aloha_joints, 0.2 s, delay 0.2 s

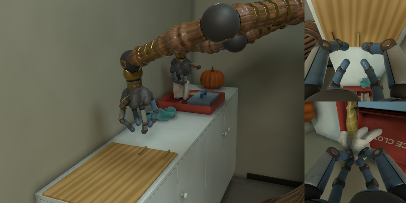R joints -49 71 95 85 89 55 101, 801 -311 902, 21 -52 -83, 69 68 -25, 10, tips 0 -16 179, 16 4 177, 1 14 179, -15 -1 181. L joints 65 88 -110 90 98 -66 -113, 676 457 897, 0 -18 -98, 70 70 -13, 52, tips 0 36 179, 36 0 179, 0 -36 179, -35 0 179. Torso joints 374. Base. Camera 56 1579 1391, 43 -85 -29, -90 -44 -4
[1.141, 1.537, -1.920, 1.566, 1.709, -1.145, -1.976, 0.26, 0.000, 0.036, 0.179, 0.036, 0.000, 0.179, 0.000, -0.036, 0.179, -0.035, 0.000, 0.179, -0.854, 1.237, 1.663, 1.475, 1.552, 0.953, 1.763, 0.05, 0.000, -0.016, 0.179, 0.016, 0.004, 0.177, 0.001, 0.014, 0.179, -0.015, -0.001, 0.181, 0.374, 0.000, 0.000, 0.000]

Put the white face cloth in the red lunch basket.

[1.142, 1.537, -1.920, 1.566, 1.709, -1.145, -1.976, 0.26, 0.000, 0.036, 0.179, 0.036, 0.000, 0.179, 0.000, -0.036, 0.179, -0.036, 0.000, 0.179, -0.855, 1.214, 1.683, 1.451, 1.566, 0.934, 1.779, 0.00, 0.000, 0.000, 0.170, -0.004, 0.000, 0.165, 0.000, -0.009, 0.164, 0.012, 0.000, 0.164, 0.374, 0.000, 0.000, 0.000]
